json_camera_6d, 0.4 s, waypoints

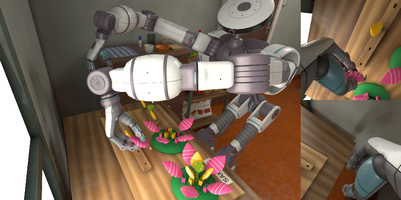R -244 -153 1027, 30 74 61, -85 49 -18, 40, tips 21 28 153, 33 88 154, 9 88 154. L -43 150 703, 80 59 9, 59 -76 -27, 9, tips 21 -41 153, 34 -70 155, 9 -70 155. Base. Camera 633, 2 -86 -50
{"right": {"position": [-0.244, -0.153, 1.027], "rotation": [0.432, 0.463, -0.774, -0.852, 0.490, -0.182], "gripper": 0.040, "thumb": [0.021, 0.028, 0.153], "index": [0.033, 0.088, 0.154], "middle": [0.009, 0.088, 0.154]}, "left": {"position": [-0.043, 0.150, 0.703], "rotation": [0.092, -0.263, 0.960, 0.593, -0.761, -0.265], "gripper": 0.009, "thumb": [0.021, -0.041, 0.153], "index": [0.034, -0.070, 0.155], "middle": [0.009, -0.070, 0.155]}, "base": [0.000, 0.000, 0.000]}

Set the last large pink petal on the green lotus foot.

{"right": {"position": [-0.243, -0.153, 1.028], "rotation": [0.432, 0.463, -0.774, -0.853, 0.489, -0.183], "gripper": 0.040, "thumb": [0.022, 0.027, 0.153], "index": [0.033, 0.088, 0.154], "middle": [0.009, 0.088, 0.154]}, "left": {"position": [0.005, 0.086, 0.747], "rotation": [0.638, -0.113, 0.762, 0.580, -0.580, -0.572], "gripper": 0.006, "thumb": [0.022, -0.043, 0.153], "index": [0.034, -0.068, 0.154], "middle": [0.009, -0.070, 0.154]}, "base": [0.000, 0.000, 0.000]}
